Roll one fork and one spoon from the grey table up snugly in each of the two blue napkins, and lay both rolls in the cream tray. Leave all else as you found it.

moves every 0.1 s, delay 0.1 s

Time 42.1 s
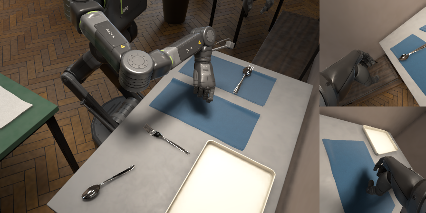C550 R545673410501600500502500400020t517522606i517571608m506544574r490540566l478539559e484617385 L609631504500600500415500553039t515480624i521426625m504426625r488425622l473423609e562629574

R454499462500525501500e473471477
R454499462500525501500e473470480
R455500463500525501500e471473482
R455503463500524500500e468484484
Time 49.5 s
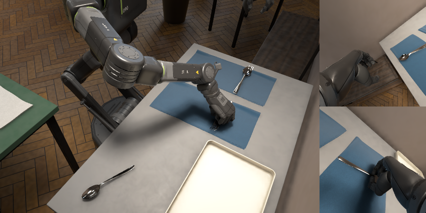C550 R565690397500600499582499443000t518534606i519554608m506544567r490542560l478540554e479609380 L609630504500600500415500553039t515480624i521426625m504426625r488425622l473423609e562629574

hold
Rt500502499i501497499
Rt500501500i500499500
Rt500499500i500501500
Rt500498500
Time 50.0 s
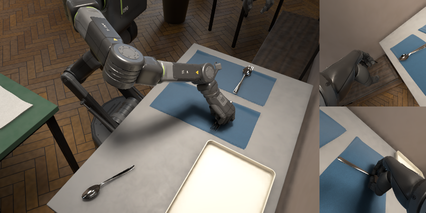C550 R565690397500600499582499443000t518534607i519554608m506544567r490542560l478540554e479609380 L609631504500600500415500553039t515480624i521426625m504426625r488425622l473423609e562629574

Rt500497500i500502499
Ri499503500
Rt500495501i499508500m500500501r500500501l500500501
Rt499491500i498513500m500499503r500499503l500500502
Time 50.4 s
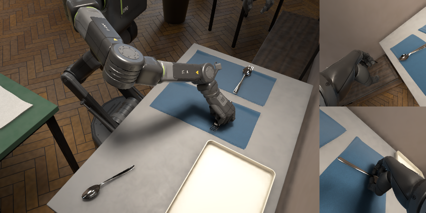C550 R565690397500600499582499443004t517531607i519556608m506544567r490542560l478540554e479609380 L609630504500600500415500553039t515480624i521426625m504425625r488425622l473423609e562629574

Rt499491499i498513500m500499504r500499505
Rt499495499m500500505l500500502
Rm500501504l500500502
Rr500500502
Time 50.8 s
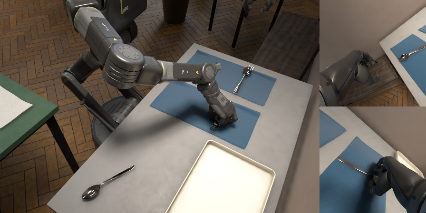C550 R565690397500600499582499443019t517522606i517570608m506543571r490540564l478540556e479609380 L609630504500600500415500553039t515480624i521426625m504426625r488425622l473423609e562629574

hold
R499497500l500500501
R499494500
R497489499l501499501
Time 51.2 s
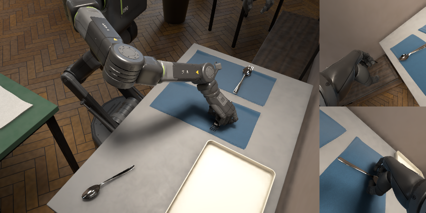C550 R565689398500600499582499443020t516522606i517571608m506544574r490540566l478540558e479608380 L609631504500600500415500553039t515480624i521426625m504425625r488425622l473423609e562629574

R494483497
R485474491
R476468485l500499501e473479485
R465471478500501500500e462480482
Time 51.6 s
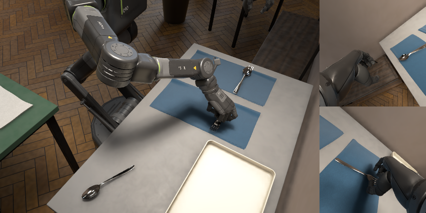C550 R561682395500600499582499443020t516522606i517571608m506544574r490540566l479539559e475605377 L609631504500600500415500553039t515480624i521426625m504426625r488425622l473423609e562629574

R457478474501502501500e454485482
R452486471501504501500e450491484
R450491469500505500500e448494487
R451496470500505500500
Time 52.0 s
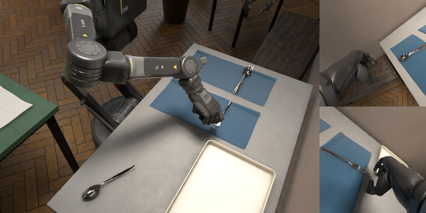C550 R544674384500600500580500440020t516522606i517571608m506544574r490540566l478539560e457599370 L609630504500600500415500553039t515480624i521426625m504426625r488425622l473423609e562628574

R450498469500505501500
R451499470500505501500
R449500469500505500500
R450500470500505500500
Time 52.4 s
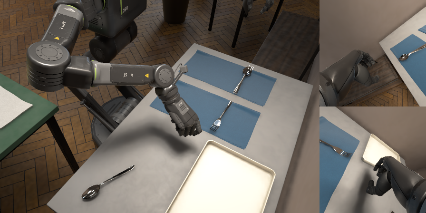C550 R524673372500600500575500434020t516522606i517571608m506544574r490540566l478539560e436599367 L609630504500600500415500553039t515480624i521426625m504425625r488425622l473423609e562629574

R450500470500505501500
R451499470500505501500
R451498470500505500500
R451499470500505500500
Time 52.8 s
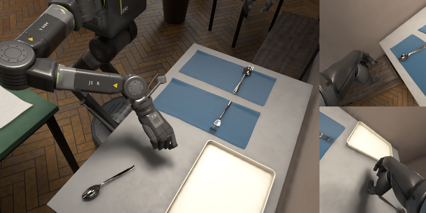C550 R501673357500600500570500428020t516522606i517571608m506544574r490540566l478539560e408602372 L609630504500600500415500553039t515480624i521426625m504425625r488425622l473423609e562629574

R451499471500505500500
R451499470500505500500
R450500469500505500500e462508524
R451502470500505500500e467508524
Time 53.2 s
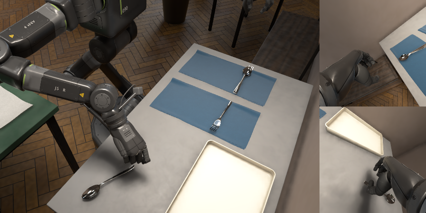C550 R484674347500600500565500424020t516522606i517571608m506544574r490540566l478539560e395604378 L609630504500600500415500553039t515480624i521426625m504425625r488425622l473423609e562629574

R452506471500505500500e472507522
R457511473e481504516
R461517476500503501500e486502512
R473517483
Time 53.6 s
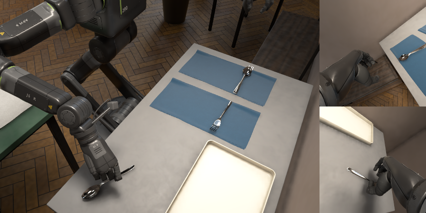C550 R465677335500600500561500421020t516522606i517571608m506544574r490540566l478539560e383606387 L609630504500600500415500553039t515480624i521426625m504426625r488425622l473423609e562628574

R484514490
R493507496
hold
hold
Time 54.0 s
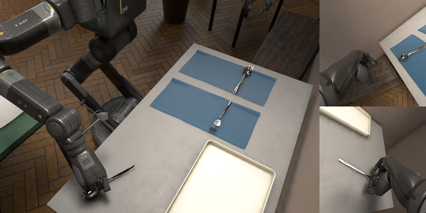C550 R459682331500600500560500420020t516522606i517571608m506544574r490540566l478539560e381606388 L609630504500600500415500553039t515480624i521426625m504425625r488425622l473423609e562629574

R501499501
hold
R501502501t501505500i501495499
R501507501
R501512501500501500500i501495500
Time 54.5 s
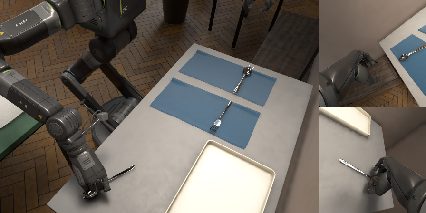C550 R459683331500600500560500420015t517526606i517568607m506544574r490540566l478539560e382606388 L609630504500600500415500553039t515480624i521426625m504426625r488425622l473423609e562629574

R501516500500502500500i500495500
R501515500t500501500i500495500
R501511501500502499500t500502500i500495500
R500506501t500503500i500495500
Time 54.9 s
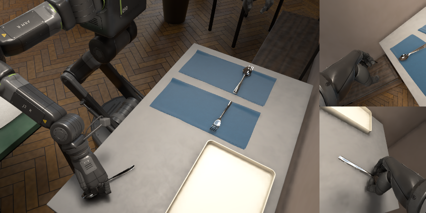C550 R459689331500600500559500419011t517528606i518563608m506544574r490540566l478539560e384606386 L609630504500600500415500553039t515480624i521426625m504426625r488425622l473423609e562629574

Rt500504500i500495500
Rt500504500i500495500
Rt500504500i500495500
Rt500503500i500495500
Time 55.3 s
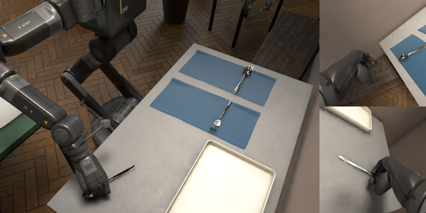C550 R459690331501600500558500418003t517533606i518557608m506544574r490540566l478539560e384606386 L609630504500600500415500553039t515480624i521426625m504425625r488425622l473423609e562629574

Rt500503500i500495500
Rt500503500i500495500
Rt500501500i500499500
R501497501t501501499i501498498l500500499
R501495501t501503497i501496496m500500498r500500498l501501498
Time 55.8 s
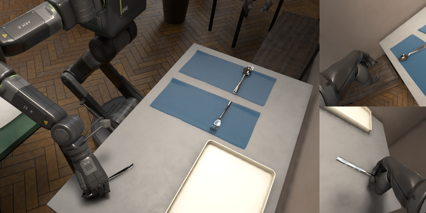C550 R459690331501600500558500418000t517535607i519554609m506544574r490540566l478539560e384606386 L609630504500600500415500553039t515480624i521426625m504426625r488425622l473423609e562629574

R501490501t501505497i501494496m500500497r500500497l501501497
R500483501m500500497
R500479501t500506498i501494498m500500497r500500497l501500497
R500479501m500500497r500500497e494502506
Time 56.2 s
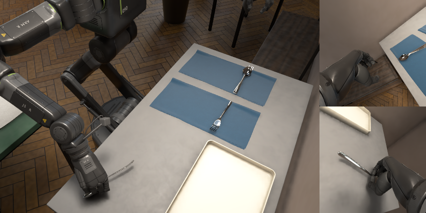C550 R459686331501600500558500418000t518537605i519551607m507544571r490540563l479540557e382606387 L609630504500600500415500553039t515480624i521426625m504426625r488425622l473423609e562629574

R501484500t500505498m500500497l500500498e495504505
Rt501506497i501495497m500500497r500500497l500500498e498503502
Rt501507497m500500497l500500498
R500499501m500500497r500501497l500501498
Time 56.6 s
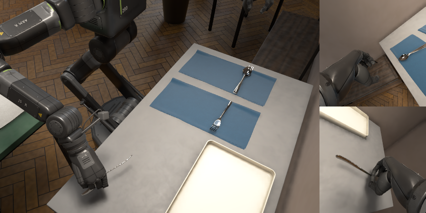C550 R459681331501600500558500418000t517537606i519550607m507544567r490540560l479540554e381607389 L609630504500600500415500553039t515480624i521426625m504426625r488425622l473423609e562629574

hold
R501498502m500501497l500501498
R505495503r499501498
R510492506
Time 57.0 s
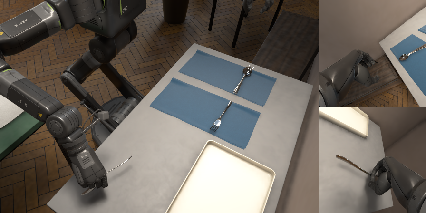C550 R459681331501600500558500418000t517537606i519550607m507544564r490541558l479541552e381607389 L609630504500600500415500553039t515480624i521426625m504426625r488425622l473423609e562629574

R519488512500499501500
R527485518500499502500
R537485523502498503500r500502499l500501500
R544487527504497505500
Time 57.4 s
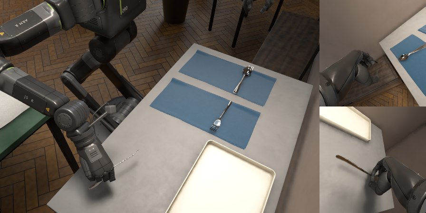C550 R468676336499600501558501419000t517537606i519550607m507545563r490542556l478541551e385606385 L609630504500600500415500553039t515480624i521426625m504426625r488425622l473423609e562629574

R549491530505496506500
R550494531505496507500
R549497531506496508500
R550498531506496508500
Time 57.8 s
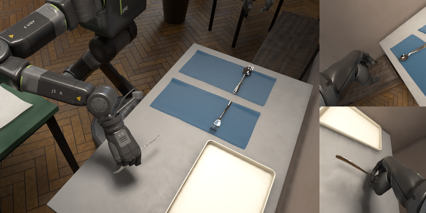C550 R486673348490599507562512422000t517537606i519550607m507545563r490543556l478542551e403603374 L609630504500600500415500553039t515480624i521426625m504426625r488425622l473423609e562629574

R550499531506496508500e561488479
R549499531505495508500
R549498530505495509500
R548500531505496509500
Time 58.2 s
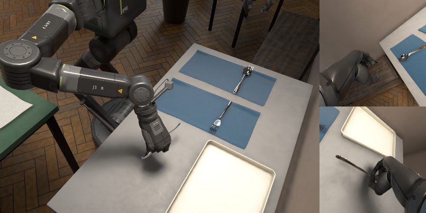C550 R506673361478597514565525428000t517537606i519550607m507545563r490543556l478542551e428598368 L609630504500600500415500553039t515480624i521426625m504425625r488425622l473423609e562629574

R549499531505496508500e566492500
R549499531505496508500e568492506
R548498531505496509500
R549499532505496509500
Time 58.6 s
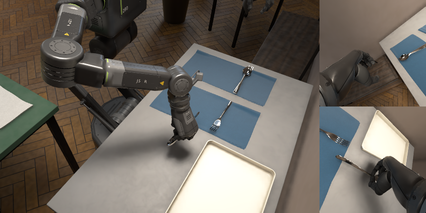C550 R523674372467592519564537433000t517538606i519550607m507545563r490543556l478542551e448596368 L609631504500600500415500553039t515480624i521426625m504426625r488425622l473423609e562628574

R549501532504496508500
R549501531504497508500
R548502530504497508500
R547506530503497508500
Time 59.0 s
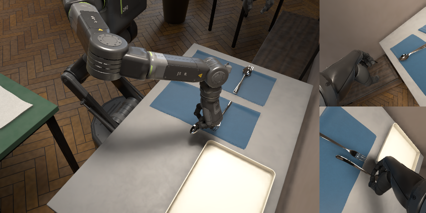C550 R545674386453585523562551440000t517538606i519550607m507545563r490543556l478542551e480599380 L609631504500600500415500553039t515480624i521426625m504425625r488425622l473423609e561628575

R541516527502498505500e551516539
R532524522501499503500
R520526513
R509520506
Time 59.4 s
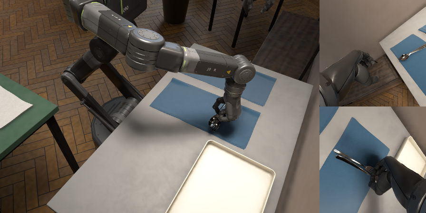C550 R561681397446580524559557443000t517538606i519550607m507545563r490543556l478542551e497606395 L609631505500600500415500553039t515480624i521426625m504426625r488425622l473423609e562628574

R501514500
R499507499
R499503499500500499500
R499500500
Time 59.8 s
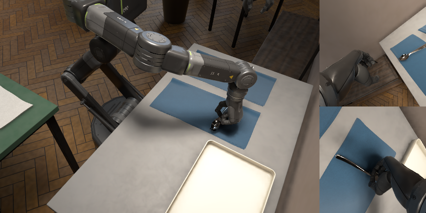C550 R562686397446581524559557443000t517538606i519550607m507545563r490543556l478542551e498609396 L609630504500600500415500553039t515480624i521426625m504426625r488425622l473423609e562628574

hold
hold
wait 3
R498499499
hold
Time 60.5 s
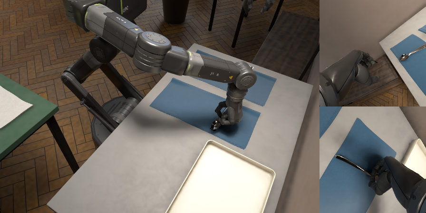C550 R562687397446581524560557443000t517538606i519550607m507545563r490543556l478542551e498609396 L609631504500600500415500553039t515480624i521426625m504426625r488425622l473423609e561628575

hold
hold
Rt501505498i500496499
Rt500502499i500499499
Rt500499500i500501500
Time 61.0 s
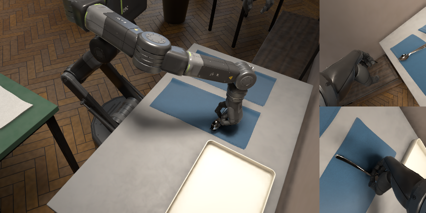C550 R562687397446581524560557443000t517538606i519550608m507545563r490543556l478542551e497609396 L609631504500600500415500553039t515480624i521426625m504426625r488425622l473423609e561628574

Rt500498500
Rt500498500i500502500
Rt500496500i499505500m500500502r500499501l500499501
Rt500491501i498512500m500499506r500499502l500500503
